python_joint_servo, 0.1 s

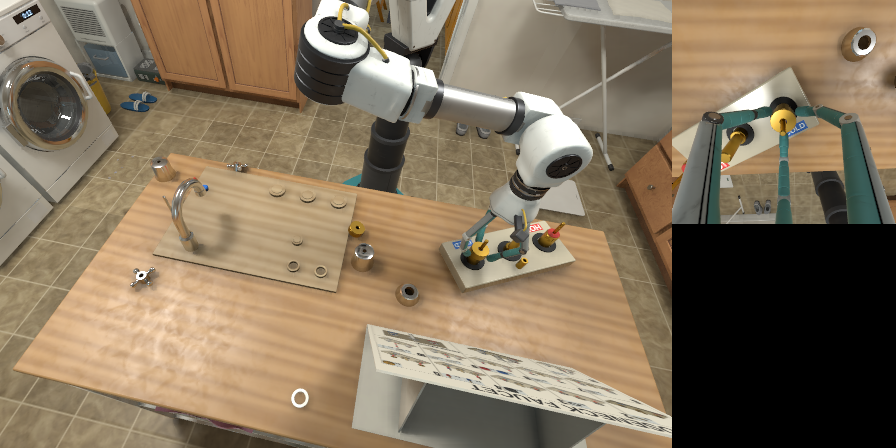R joints 84 50 -97 106 82 -79 -135, 569 -246 77, 0 0 -100, -98 -21 0, 41, tips 0 -28 200, 23 13 200, -24 14 200. Torso joints 427. Base. Camera 699 -757 698, -47 36 -81, 55 83 5
arm.servo_j([1.465, 0.876, -1.700, 1.843, 1.436, -1.384, -2.365])
arm.gripper.move(0.041)
arm.move_thumb(0.000, -0.028, 0.200)
arm.move_index(0.023, 0.013, 0.200)
arm.move_middle(-0.024, 0.014, 0.200)
torso.move(0.427)
base.move(0.000, 0.000, 0.000)

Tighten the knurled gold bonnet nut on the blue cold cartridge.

arm.servo_j([1.466, 0.876, -1.701, 1.843, 1.436, -1.384, -2.363])
arm.gripper.move(0.032)
arm.move_thumb(0.000, -0.022, 0.200)
arm.move_index(0.018, 0.010, 0.200)
arm.move_middle(-0.019, 0.011, 0.200)
